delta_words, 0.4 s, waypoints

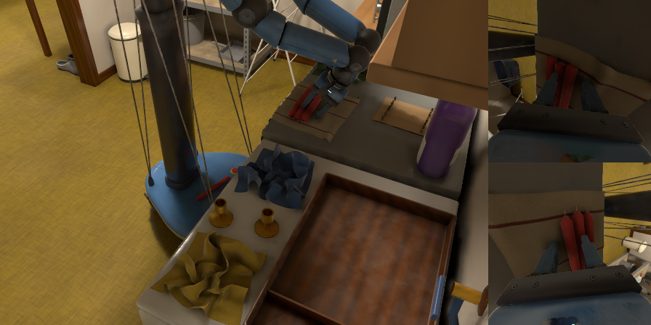R 216 733 1065, -41 89 21, -79 -46 41, 45. L 271 733 1172, -42 88 21, 79 47 -41, 45. Base. Camera 1610, 0 67 74, 100 0 0

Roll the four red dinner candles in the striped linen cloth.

R right 4 down 3 near 2 tipaway 0 open 1 L right 4 down 2 near 2 tipaway 0 open 1 B500500500
